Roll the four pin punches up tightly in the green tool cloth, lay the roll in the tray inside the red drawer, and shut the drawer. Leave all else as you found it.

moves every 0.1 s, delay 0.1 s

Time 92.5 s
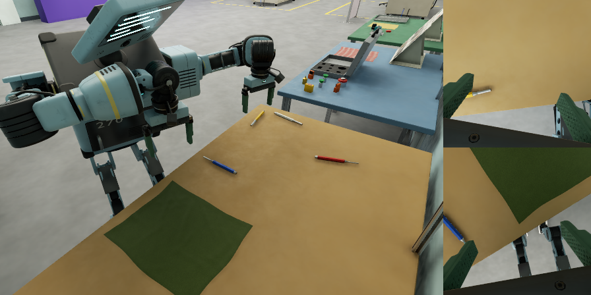C535 R463619412500600500416500446110e395573376 L534623487500600500416500446110e526593559

hold
R500497500e502506499 L500497500
R500489500e505510498 L500490500e502497499
R500481500e507509500 L500481500e503494497
R500478500499500500500e507506502 L500477500e503491497
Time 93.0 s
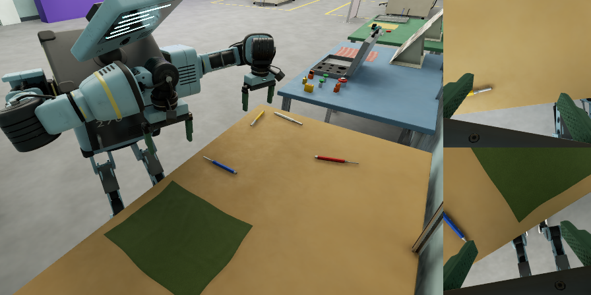C535 R463616412500600500416500446110e395576376 L534622487500600500416500446110e526593559

R500484500e505502502 L500483500500500500500e502491498
R500490500e503500501 L500490500e501492500
R500492500e501500502 L500492500e500492501
R500491500e501499502 L500492500e500491501
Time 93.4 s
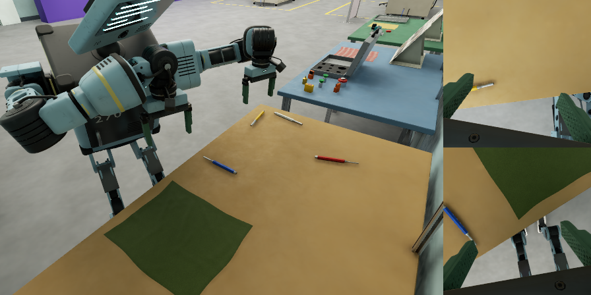C535 R463609412500600500416499446110e398577377 L534614487500600500416500446110e527589558

R500491500e501499502 L500490500e500490501
R500490500e501500503 L500489500e501489500
R500490499e503504504 L500490500e500489500
R500495500501500500500e503508504 Le500491500
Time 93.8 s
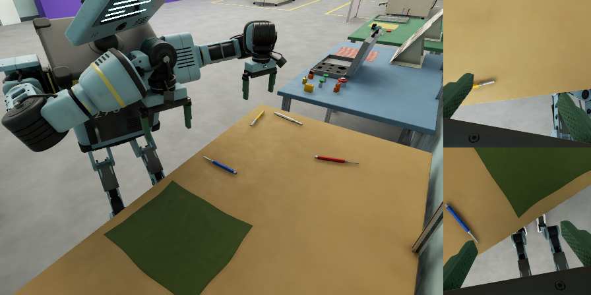C535 R463604412500600499416499446110e398576378 L534609487500600500416500446110e527585558

R500501500e502507502 Le501498499
Re501504502 Le500503499
Le503508496
L500499500500500500500e501505496
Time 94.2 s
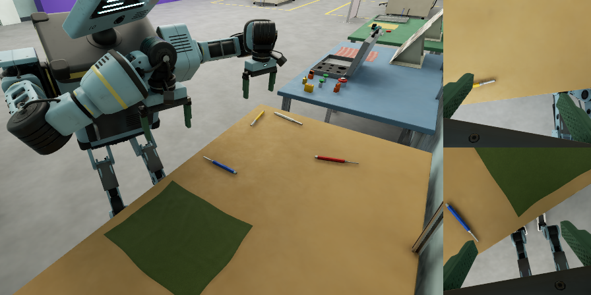C535 R463604412500600500416500446110e399579379 L534609487500600500416500446110e527583558

Le501503497
hold
hold
L500500500 B508500499
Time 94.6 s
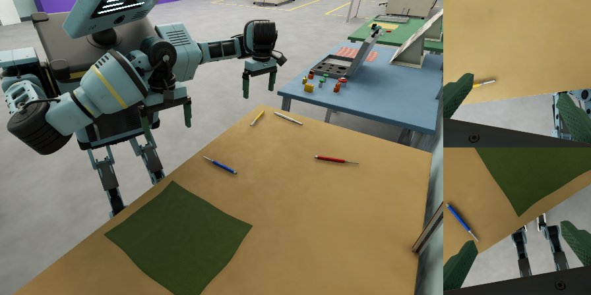C535 R463604412500600500416500446110e399579379 L534609487500600500416500446110e527584557

B521500498
B532499498
B532499498
B521500498
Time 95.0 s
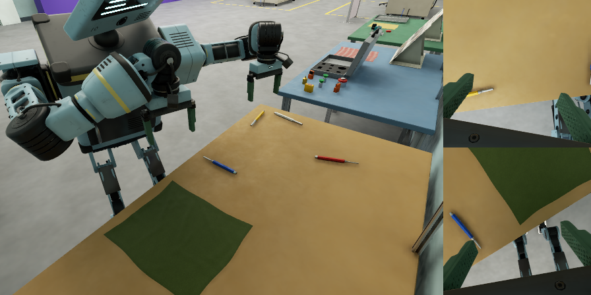C535 R467604404500600500416500446110e403579372 L539609478500600500416500446110e531585550

hold
hold
hold
hold
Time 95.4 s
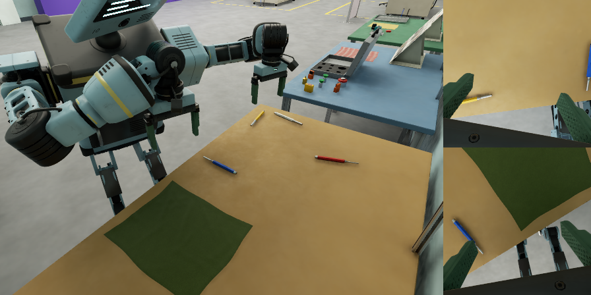C535 R469604401500600500416500446110e405579368 L541609475500600500416500446110e535584545

hold
hold
hold
hold
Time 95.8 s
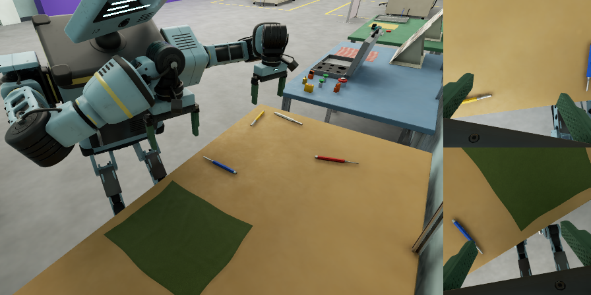C535 R469604401500600500416500446110e405579368 L541609475500600500416500446110e534584545

hold
L502501499500499500500
L503502500499498501500
L505502500499498502500
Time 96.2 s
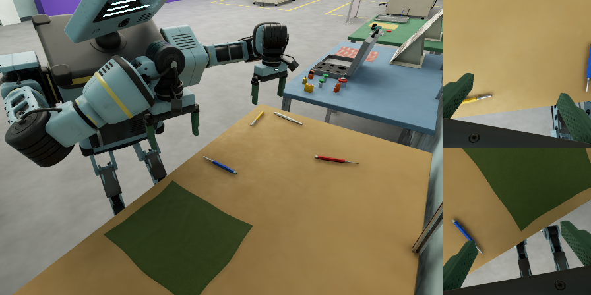C535 R469604401500600500416500446110e405579368 L541609475500600500416500446110e534584545

L507503499499497502500
L508504498498496502500
L509505498498495503500e499508500
L511506499498494503500e500510499
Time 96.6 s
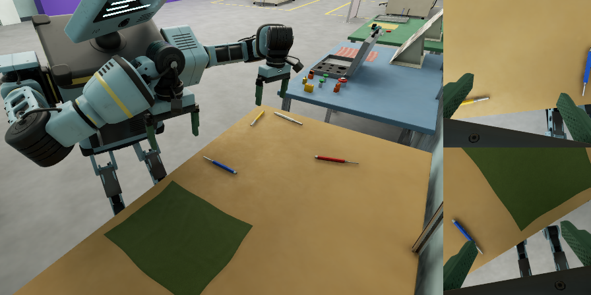C535 R469604401500600500416500446110e405579368 L544610474496600497419495442110e534585546

L513507498497494503500e500509498
L513509497497494504500e500508498
L514510497497493504500e500509498
L515511497497493504500e500509498
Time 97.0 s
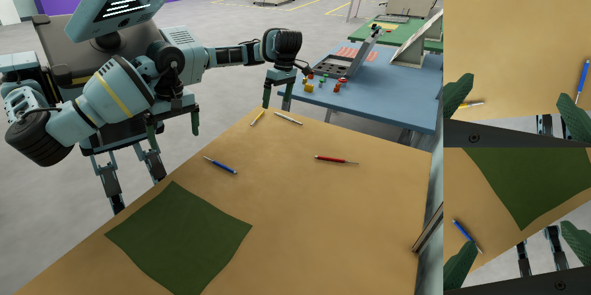C535 R469604401500600500416500446110e405579368 L549614473491599493425488435110e534589545

L516513496497493505500e501510496
L517515495497492505500e502512493
L517516494498492505500e502512493
L517517493498492505500e502510493
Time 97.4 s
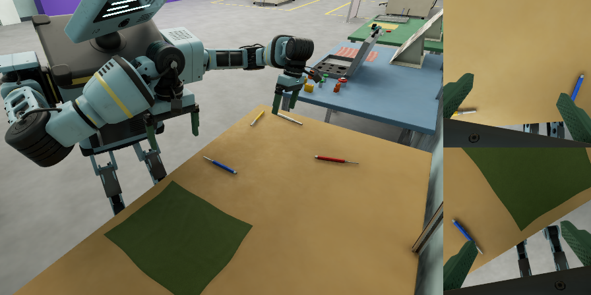C535 R469604401500600500416500446110e405579368 L556619471484598487434480427110e534594543

L517519492498492505500e502512492
L517520491498493504500e503513489
L517520490498493504500e503512488
L516521489499493504500e504510486
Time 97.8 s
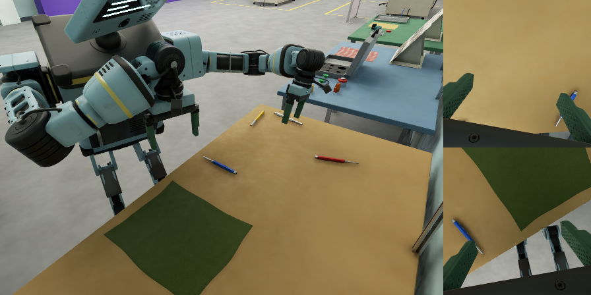C535 R469604401500600500416500446110e405579368 L564627467479596482444473421110e536598539

L515522488500493504500e504509486
L515522487501494503500e505507484
L515521486501495503500e506505482
L515519486501495502500e506504481
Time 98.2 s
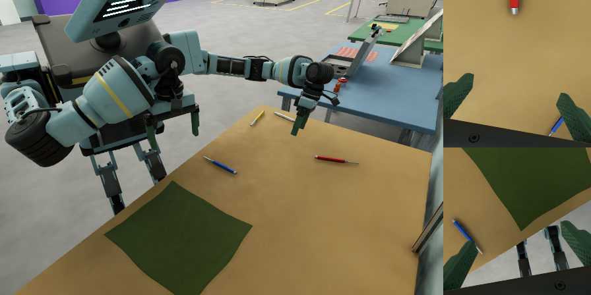C535 R469604401500600500416500446110e405579368 L570637462475595481454471416110e538602533

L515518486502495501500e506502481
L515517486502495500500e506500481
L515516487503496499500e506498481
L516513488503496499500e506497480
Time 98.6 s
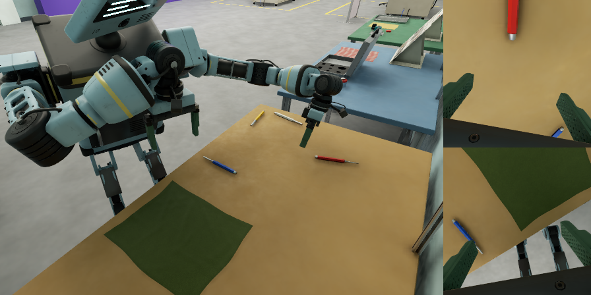C535 R469604401500600500416500446110e405579368 L577644456474595481460472413110e540603524

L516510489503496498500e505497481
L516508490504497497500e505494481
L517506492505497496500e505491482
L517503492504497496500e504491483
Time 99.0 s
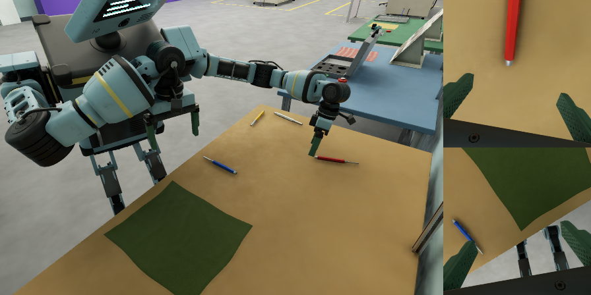C535 R469604401500600500416500446110e405579368 L584649451478596486464478409110e542602516

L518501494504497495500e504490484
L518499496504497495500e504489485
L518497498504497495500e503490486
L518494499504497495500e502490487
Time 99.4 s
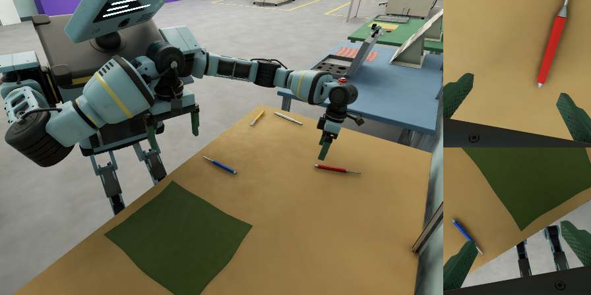C535 R469604401500600500416500446110e405579368 L591649449485598491467486407110e544597508

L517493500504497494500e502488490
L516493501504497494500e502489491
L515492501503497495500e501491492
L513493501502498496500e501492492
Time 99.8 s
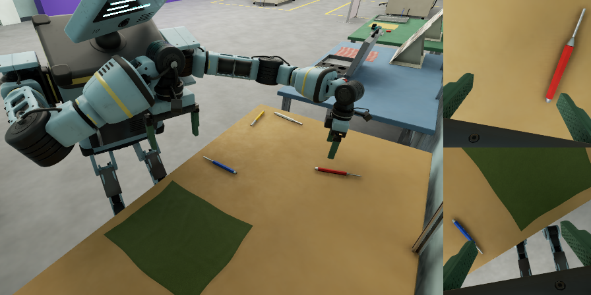C535 R469604401500600500416500446110e405579368 L599646449493600496471494405110e545593503

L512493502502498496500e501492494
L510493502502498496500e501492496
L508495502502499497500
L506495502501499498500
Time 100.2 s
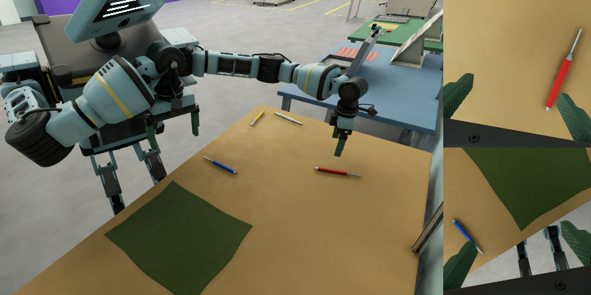C535 R469604401500600500416500446110e405579368 L603643449499600499473498404110e546589501

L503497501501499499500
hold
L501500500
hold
